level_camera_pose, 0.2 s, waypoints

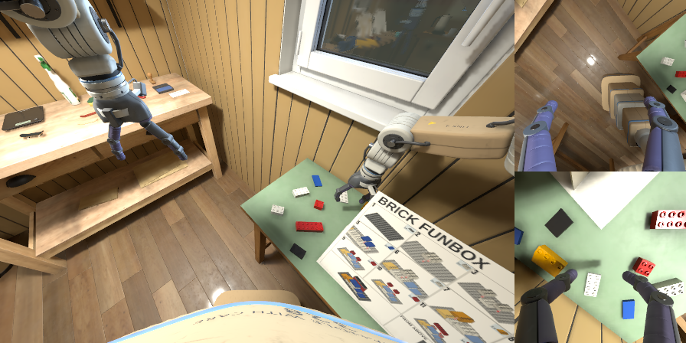R 346 546 348, 0 100 0, -100 0 9, 68, tips 0 -43 146, 0 42 147. L -254 278 301, 0 100 0, 100 0 0, 126, tips 0 75 146, 0 -74 147. Base. Head 0 48. Camera 622, 0 75 67, 100 0 0
R587637337500600500400500509068t500500500i500500500 L437570325500600500600500500126t500500500i500500500 B500500500 E500500

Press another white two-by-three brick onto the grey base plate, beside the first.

R572634342500600500401500510068 L437569325500600500600500500126 E500501
